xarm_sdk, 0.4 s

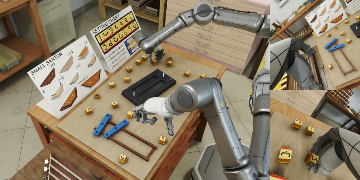R 703 -99 861, 0 0 -100, -47 -89 0, 28, tips 15 29 134, 25 73 135, 7 73 135, -11 44 71. L 380 557 1154, 0 0 -100, -100 0 0, 104, tips 9 10 133, 26 -112 135, 6 -113 135, -11 -43 72. Base. Camera 163 1063 1843, 36 -62 -70, -86 -50 0
right.set_servo_cartesian([703.1, -99.2, 860.8, 179.9, -0.3, -27.7])
right.set_gripper_position(227)
right.move_thumb(15.1, 29.0, 133.8)
right.move_index(25.5, 73.2, 135.3)
right.move_middle(6.5, 72.7, 135.1)
right.move_ring(-10.7, 43.9, 71.1)
left.set_servo_cartesian([380.0, 557.5, 1153.9, 179.9, -0.1, -90.0])
left.set_gripper_position(850)
left.move_thumb(8.8, 10.1, 133.0)
left.move_index(25.8, -112.4, 134.9)
left.move_middle(6.5, -112.6, 135.3)
left.move_ring(-10.8, -43.1, 71.9)
base.move(0.0, 0.0, 0.0)

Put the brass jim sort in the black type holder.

right.set_servo_cartesian([702.9, -98.9, 860.3, 179.9, -0.3, -27.7])
right.set_gripper_position(66)
right.move_thumb(15.7, 37.6, 132.5)
right.move_index(25.5, 68.2, 135.3)
right.move_middle(6.6, 67.4, 133.9)
right.move_ring(-10.5, 44.0, 70.2)
left.set_servo_cartesian([380.1, 557.5, 1153.8, 179.9, -0.1, -90.0])
left.move_thumb(8.8, 9.9, 133.1)
left.move_index(25.9, -112.5, 134.8)
left.move_ring(-10.8, -43.1, 71.8)
base.move(-0.1, 0.1, 0.0)
